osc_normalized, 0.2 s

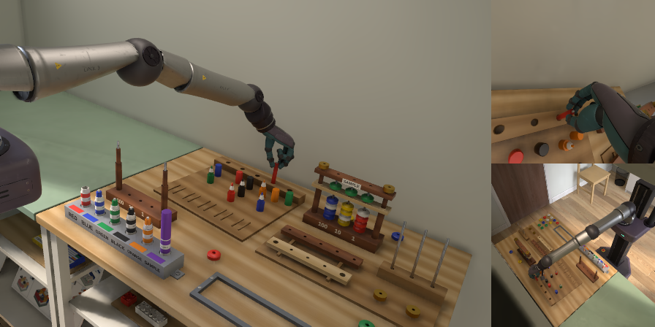R 837 -129 97, 0 0 -100, 79 -61 0, 7, tips 15 37 124, 24 59 125, 6 59 125, -10 41 66, -21 39 60. Base. Camera -161 -701 616, 75 51 -42, 60 -79 11

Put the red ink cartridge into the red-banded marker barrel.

[-0.002, -0.002, -0.001, 0.000, 0.000, 0.000, 1.00, 0.003, 0.006, -0.001, 0.000, 0.000, 0.000, 0.000, 0.000, 0.000, 0.000, 0.000, -0.013, -0.002, 0.000, -0.010, 0.000, 0.000, 0.000]
